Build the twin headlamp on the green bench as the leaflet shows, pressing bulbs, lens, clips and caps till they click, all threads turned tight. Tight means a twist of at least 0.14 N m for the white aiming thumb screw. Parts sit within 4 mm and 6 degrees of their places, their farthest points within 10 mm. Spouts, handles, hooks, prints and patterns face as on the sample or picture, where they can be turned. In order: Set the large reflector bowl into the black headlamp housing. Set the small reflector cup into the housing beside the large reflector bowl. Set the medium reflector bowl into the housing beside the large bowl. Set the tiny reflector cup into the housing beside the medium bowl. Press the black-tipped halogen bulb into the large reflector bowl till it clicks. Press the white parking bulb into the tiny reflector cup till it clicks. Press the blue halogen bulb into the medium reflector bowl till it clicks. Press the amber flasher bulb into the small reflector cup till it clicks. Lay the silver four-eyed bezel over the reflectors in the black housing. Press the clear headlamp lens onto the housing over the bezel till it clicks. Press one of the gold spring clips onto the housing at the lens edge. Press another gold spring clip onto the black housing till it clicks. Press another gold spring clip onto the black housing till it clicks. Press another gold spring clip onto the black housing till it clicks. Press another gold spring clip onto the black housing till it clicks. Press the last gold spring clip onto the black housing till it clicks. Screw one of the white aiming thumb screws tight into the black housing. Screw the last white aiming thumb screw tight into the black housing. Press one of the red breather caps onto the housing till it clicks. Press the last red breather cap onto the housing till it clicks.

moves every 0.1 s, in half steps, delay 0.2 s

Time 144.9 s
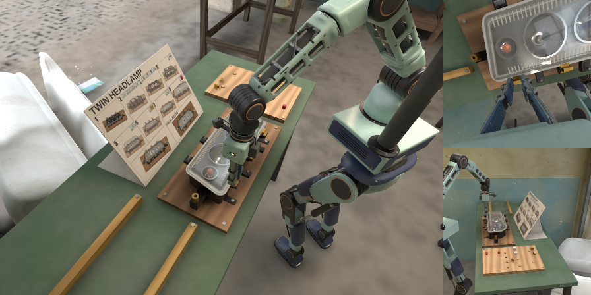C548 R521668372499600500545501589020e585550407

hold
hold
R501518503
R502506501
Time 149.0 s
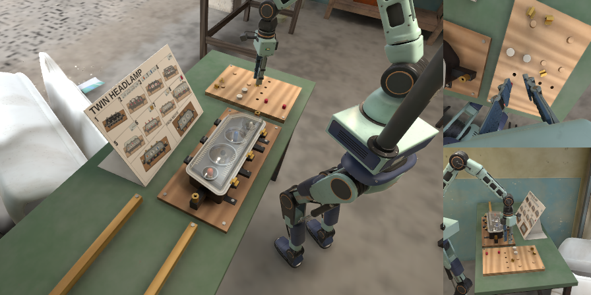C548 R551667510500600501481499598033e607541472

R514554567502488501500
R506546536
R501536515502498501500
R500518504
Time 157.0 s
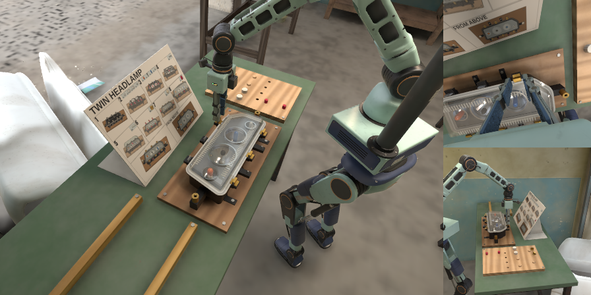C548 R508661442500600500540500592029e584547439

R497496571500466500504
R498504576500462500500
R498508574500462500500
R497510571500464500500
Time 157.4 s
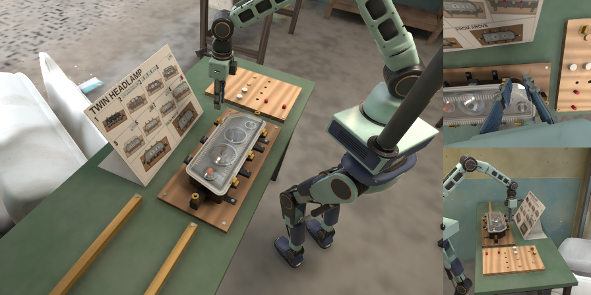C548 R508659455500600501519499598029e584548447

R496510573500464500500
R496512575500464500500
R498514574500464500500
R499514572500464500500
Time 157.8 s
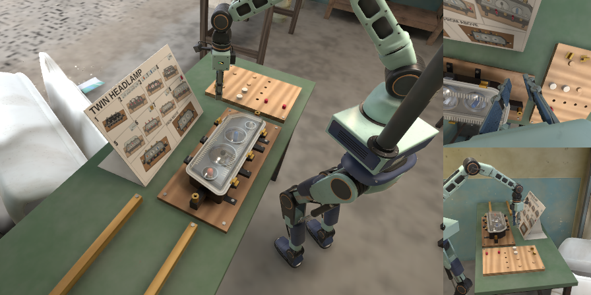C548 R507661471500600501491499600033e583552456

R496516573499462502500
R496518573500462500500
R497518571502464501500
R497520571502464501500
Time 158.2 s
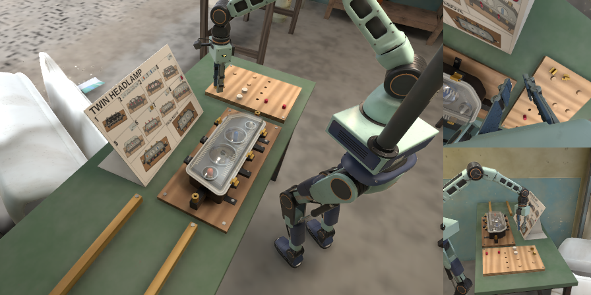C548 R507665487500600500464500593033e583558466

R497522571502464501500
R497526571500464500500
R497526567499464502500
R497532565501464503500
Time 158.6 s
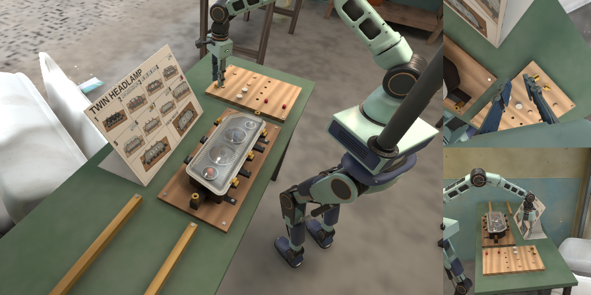C548 R506669503500600501440499580033e582567475

R498536559502466501500
R498536540500476500500
R499530519500488500500
R500516506
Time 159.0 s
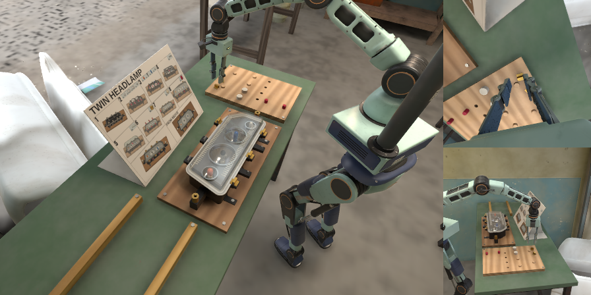C548 R506677517500600501421500561033e581577482

hold
hold
hold
hold
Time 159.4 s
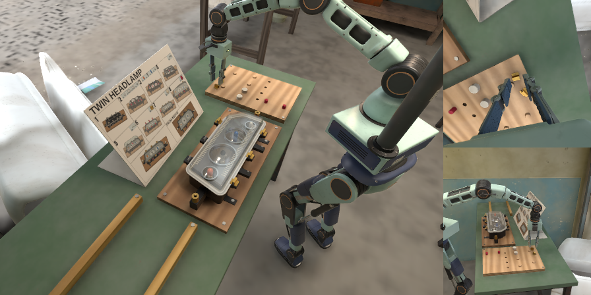C548 R506679518500600501420499560033e581578483

R501510496502498501500
R502520494
R502524494
R501520498
R500512500
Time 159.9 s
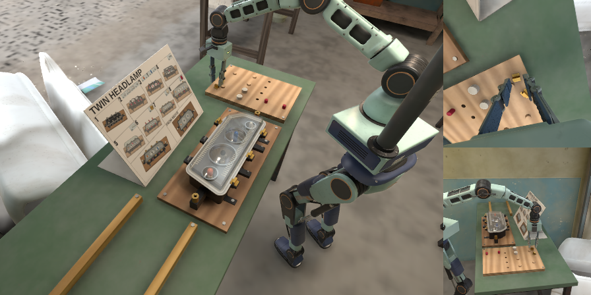C548 R506682517500600502419498559033e580579482

R500506500
hold
R500500500
R500498500500500500474
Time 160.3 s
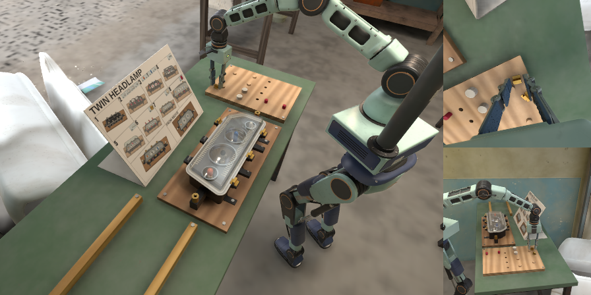C548 R506684517500600502419499559033e580580483

hold
R500500500
hold
hold
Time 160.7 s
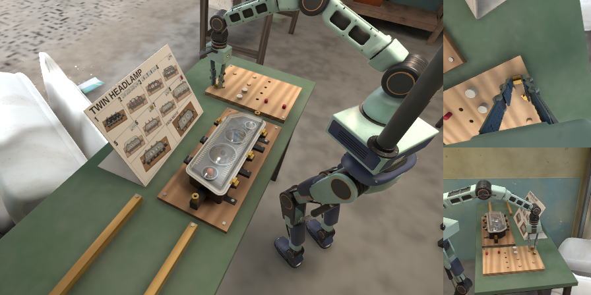C548 R506684517500600502419498559021e580580483

hold
hold
hold
hold
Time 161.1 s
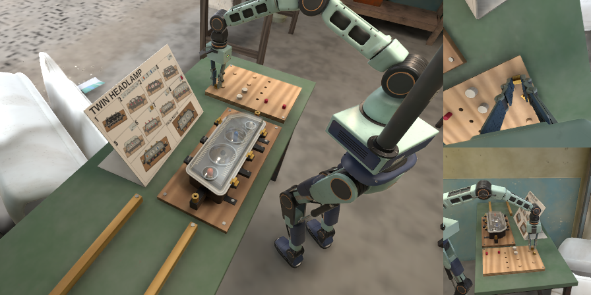C548 R506684517500600502419498559020e580580483

hold
R499482497500502500500
R498464489500506500500
R493456466500514500500
R491462439500520500500
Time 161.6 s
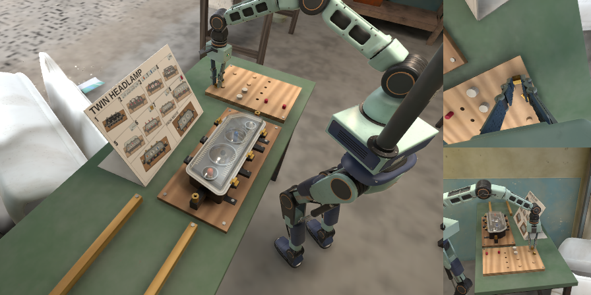C548 R506680516499600502421498561020e581577482

R485466418500526500500
R484468405500532500500
R484472400498534499500
R482476398498534499500
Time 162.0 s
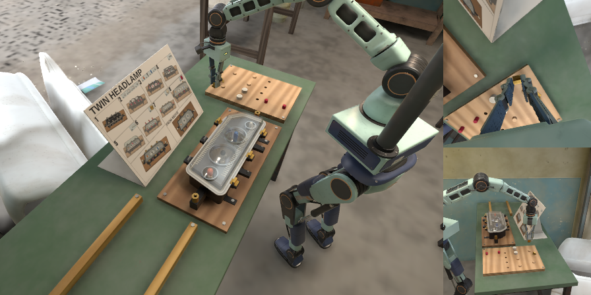C548 R502672497499600502436498577020e580567473

R484478400498532499500
R482478398500532500500
R482480398500532500500
R482480398498532499500
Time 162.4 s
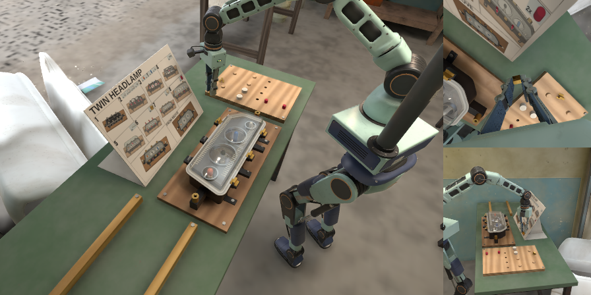C548 R499668478499600502454498589020e578561461

R482482398498534499500
R482482399500534500500
R482482398500532500500
R482484399500532500500
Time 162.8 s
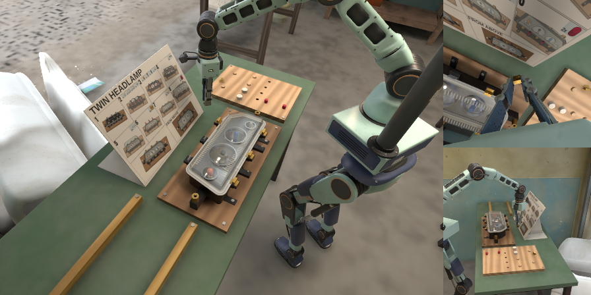C548 R495664455500600501478499597020e576559449

R484486400499534502500
R482488398497532501500
R482486398497532501500
R484490400500532500500
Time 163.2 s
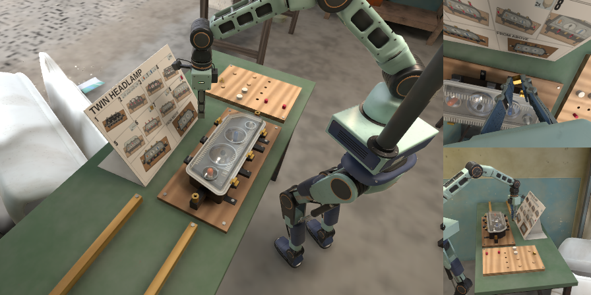C548 R491660433499600501502499600020e574559437

R483490396500534500500
R482492398500534500500
R481498401499532502500
R482502404499530502500
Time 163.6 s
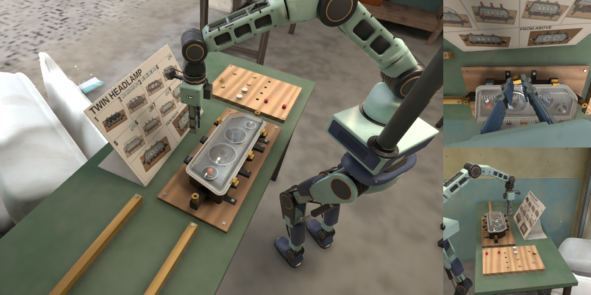C548 R488658411500600501527499596020e571563424

R487512425500522500500
R491520450498516499500
R494526475
R498526493
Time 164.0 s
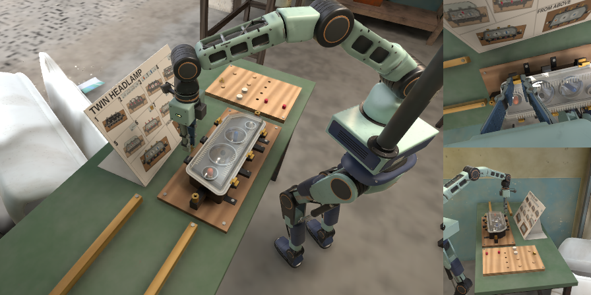C548 R485660394500600501543499590020e568571415

R501518498499500502500
R500506500
hold
hold
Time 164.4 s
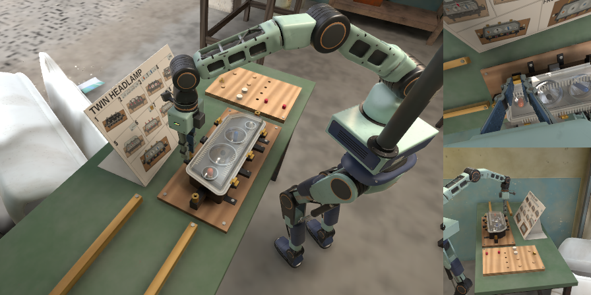C548 R485664393499600500544500590020e567572414

hold
R502502501501500498500
R503506499500500496500
R501508498
R500510500
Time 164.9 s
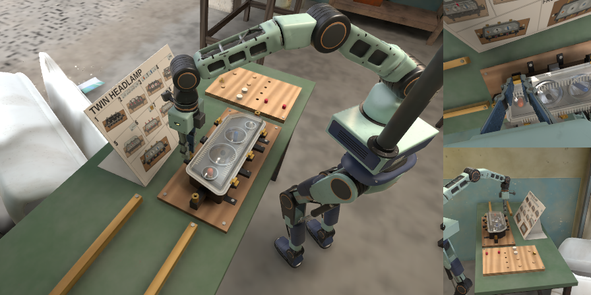C548 R485665393501600500544500590020e567573414

R500512500
R500514500
R500516500
R500516500
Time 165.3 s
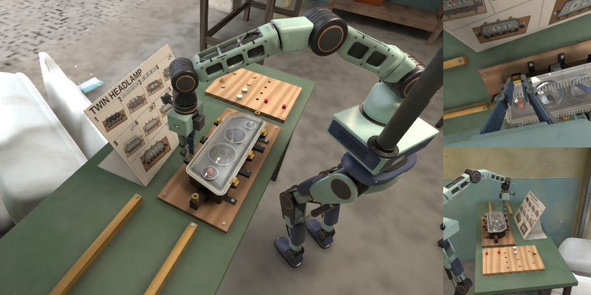C548 R485667393501600500544500590020e566574414

R500516500
R500522500
R500528500
R500534500
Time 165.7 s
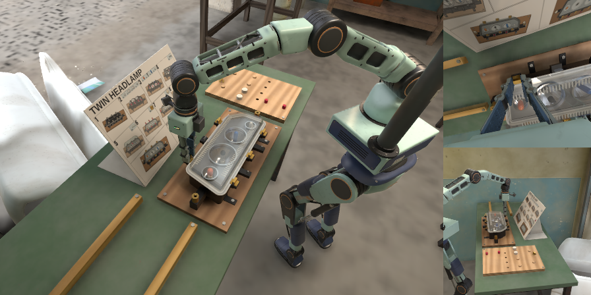C548 R485668393501600500544500590020e566575414

hold
hold
R500520500
R500508500
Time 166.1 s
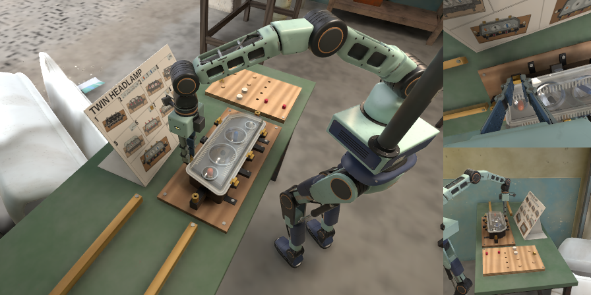C548 R485668393500600500544500590020e566575414

R500504500
R500502500500500500510
R500502500500500500509
hold
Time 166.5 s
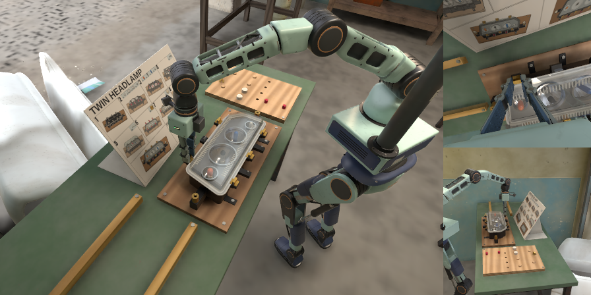C548 R485668393501600500544500590021e566574414

hold
hold
hold
R500478500
R500458504
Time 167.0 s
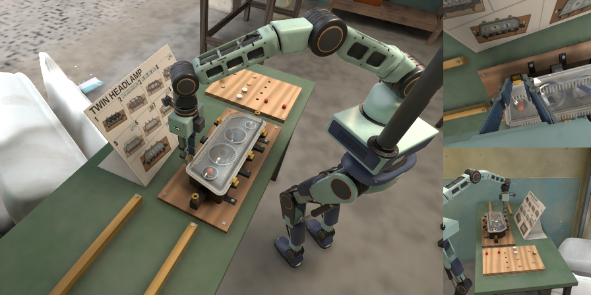C548 R485668393501600500544500590029e566574414

R504456518500498500500
R509472540500496500500
R512484566500496500500
R517490587500494500500
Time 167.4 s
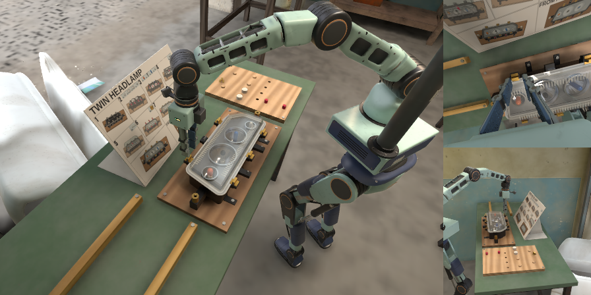C548 R486660399500600500543500591029e568569417

R519496599501494498500e516464542
R521502604501494498504e515470542
R521506606500494500500
R521506606500492500500
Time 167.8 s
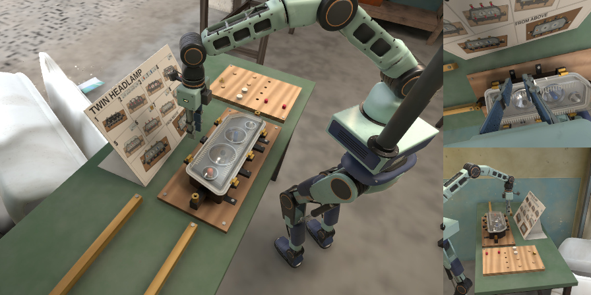C548 R490660420501600500538500592032e572561426

R520506603502492501500
R520508601503494499500
R520508601501494498500
R519510605500494500500
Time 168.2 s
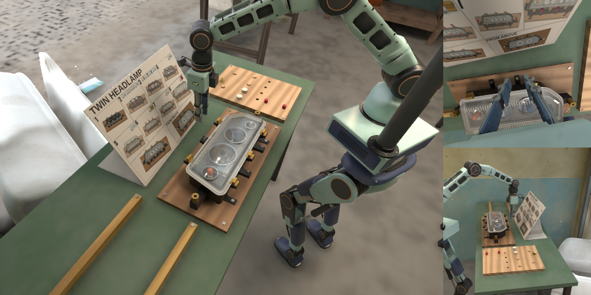C548 R494661440500600500534499594033e575557437

R520512603502494501500
R521512604502494501500
R520512603500494500500
R518514601500494500500
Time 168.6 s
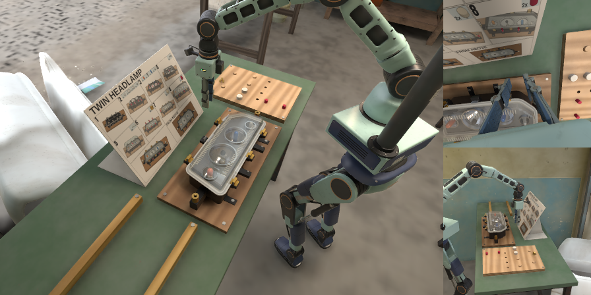C548 R498663463500600501530499596033e577557448

R520516603502494501500
R520514603502494501500
R520514603500494500500
R520516601500492500500
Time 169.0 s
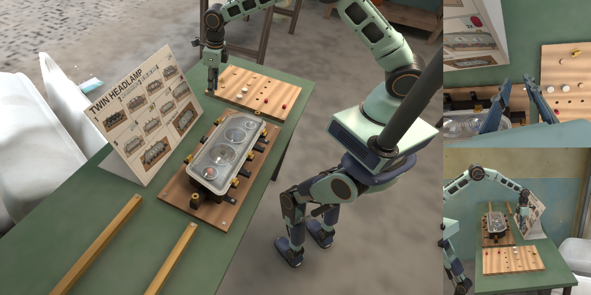C548 R503667488500600501524499597033e578559459

R520518601502492501500
R518520601502494501500
R518522601500494500500
R519524599500494500500
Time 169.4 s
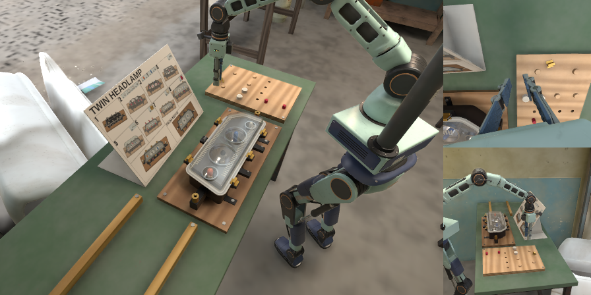C548 R507670507500600501520499598033e579566471

R518528590502494501500
R515530576
R507530550502498501500
R502524524
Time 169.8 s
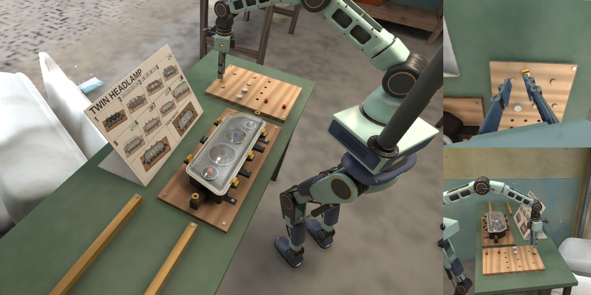C548 R511676527500600501516499599033e580577481

R502514507
R501504503
R500500500
hold
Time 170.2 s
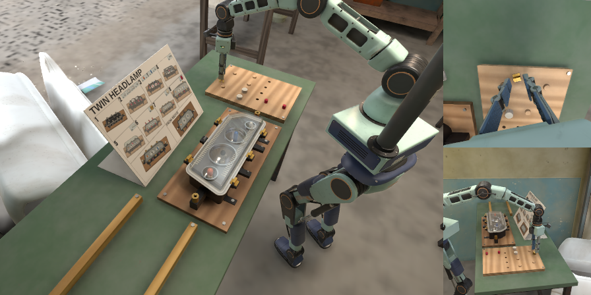C548 R512679530500600501515499599033e580580483

hold
hold
R500508500
R499518497
R499522497
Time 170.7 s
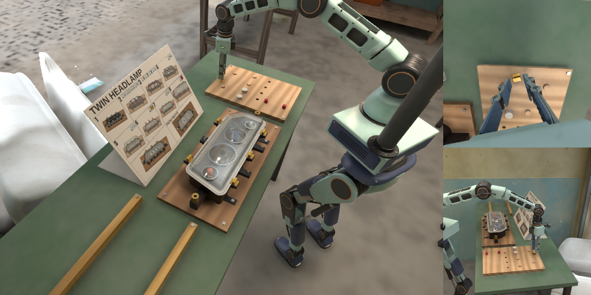C548 R511679530500600502515498599033e580580483

R500516500
R500510500
R500506500
hold
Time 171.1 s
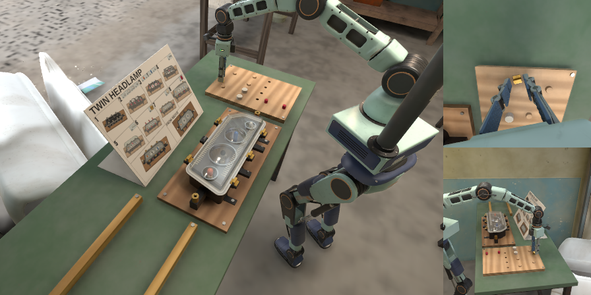C548 R511683530500600502515498599033e579582483

hold
R500500500500500500474
hold
hold
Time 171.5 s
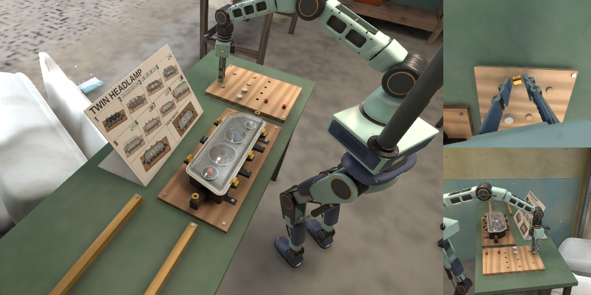C548 R511684530500600502515498599033e579582483

hold
hold
hold
hold
